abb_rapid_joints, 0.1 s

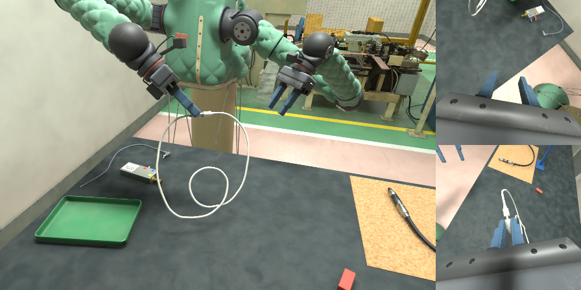R joints 109 1 -111 71 -28 45 -87, 822 357 251, -12 70 -70, 79 50 36, 12. L joints -7 61 30 128 -93 89 -13, 568 509 189, 45 -38 -81, -65 -76 0, 45. Torso joints 608. Camera 1392 645 534, -80 -32 -51, -38 92 2
T_ROB_R: MoveAbsJ [108.7,1.1,-111.5,70.6,-27.7,44.5,-86.7], vmax, fine, tool0;
T_ROB_R: g_MoveTo 12.1;
T_ROB_L: MoveAbsJ [-6.8,61.2,30.4,128.2,-93.1,89.0,-13.0], vmax, fine, tool0;
T_ROB_L: g_MoveTo 45.2;
Set_torso [607.7];

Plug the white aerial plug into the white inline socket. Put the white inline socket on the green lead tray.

T_ROB_R: MoveAbsJ [108.6,2.1,-111.7,66.8,-27.5,47.3,-85.0], vmax, fine, tool0;
T_ROB_R: g_MoveTo 0.0;
T_ROB_L: MoveAbsJ [-6.7,61.3,30.2,128.2,-93.0,89.0,-13.0], vmax, fine, tool0;
